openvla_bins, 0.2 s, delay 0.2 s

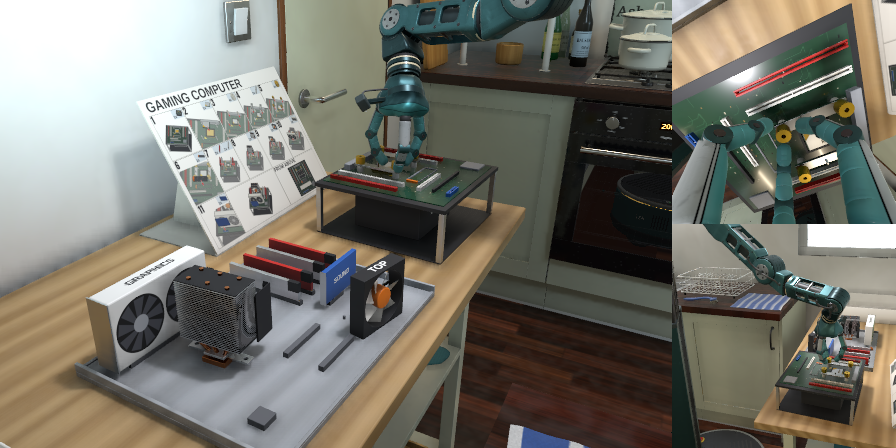R 113 -120 1114, -5 90 44, -8 -44 89, 31, tips 0 -24 152, 21 12 152, -20 12 152. Base. Camera 488, 0 -91 -41

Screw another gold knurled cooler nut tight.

128 128 128 135 50 101 54 128 128 128 128 128 128 128 128 128 128 128 128
